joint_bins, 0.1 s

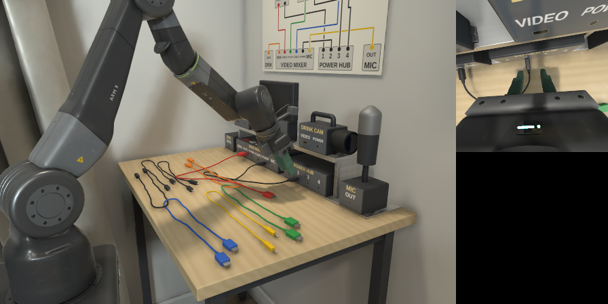R joints -26 41 87 -22 28 39, 653 179 68, 46 3 -89, 7 -100 0, 35. Torso joints 369. Base. Camera 207 -629 375, 30 91 -27, 95 -32 -3

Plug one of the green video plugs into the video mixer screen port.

128 125 135 114 131 158 81 128 128 128 128
